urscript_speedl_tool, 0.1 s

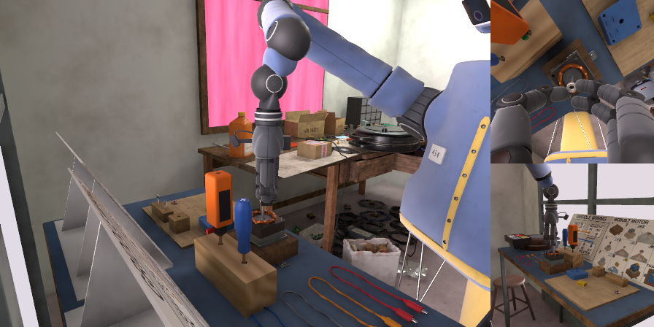R 49 269 668, -1 100 0, 7 0 100, 6, tips 0 -17 158, 15 14 160, -15 9 159. Base. Camera 401, 0 26 97, 100 0 0

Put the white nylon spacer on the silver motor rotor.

speedl(in_tool([-0.002, 0.007, 0.029, 0.00, 0.00, 0.00]), a=5)
rq_move(250)
set_thumb([0.000, 0.000, 0.000])
set_index([0.000, 0.000, 0.000])
set_middle([0.000, 0.000, 0.000])
set_base([0.000, 0.000, 0.00])
